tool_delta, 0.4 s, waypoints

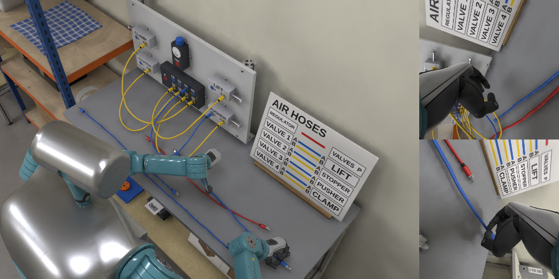R 238 1312 556, 37 88 -30, 72 -7 69, 0, tips 17 36 106, 19 54 108, 6 43 65. L -17 1240 909, -29 88 37, -70 7 -71, 5, tips 17 -32 106, 18 -62 108, 6 -43 74. Base. Camera 1337, 0 77 64, 100 0 0

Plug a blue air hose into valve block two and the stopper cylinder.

R496501494500500500500t501505498i500496498m500501498 L500500500t500500500i500500500m500499501
